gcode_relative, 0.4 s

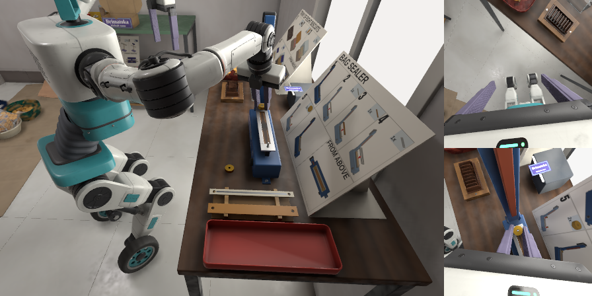R 445 -456 102, 37 12 -92, 31 -95 0, 24. L 373 6 210, 0 0 -100, 0 -100 0, 128. Base. Camera -115 -870 504, 51 55 -66, 74 -67 1

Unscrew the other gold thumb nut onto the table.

T1 G91 G1 X0.4 Y-1.0 Z0.3 A-0.2 B0.1 C43.0 S14.0
